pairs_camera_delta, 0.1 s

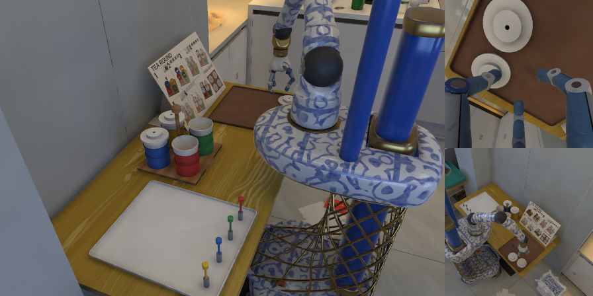R 240 -263 1565, 2 80 60, -97 -12 19, 61, tips 0 -38 146, 33 20 147, -33 19 146. Base. Camera 1558, -1 -80 -60

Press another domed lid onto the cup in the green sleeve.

position x=+37 y=+0 z=+26 rotation rx=+0.4 ry=+0.1 rz=-0.1 grip=-1 thumb thumb_x=+0 thumb_y=+0 thumb_z=+0 index index_x=+0 index_y=+0 index_z=+0 middle middle_x=+0 middle_y=+0 middle_z=+0
